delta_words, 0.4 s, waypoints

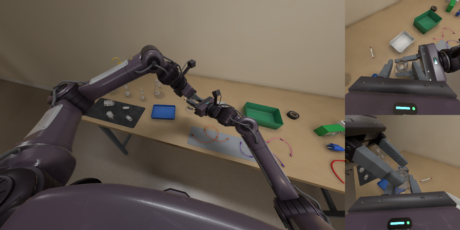R 103 431 454, -59 26 76, 79 0 61, 34. L 106 388 445, 59 75 31, 46 0 -89, 53. Camera 622, 0 78 63, 100 0 0

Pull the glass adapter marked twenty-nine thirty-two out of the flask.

R right 0 close 10 L right 0 tipaway 0 close 30
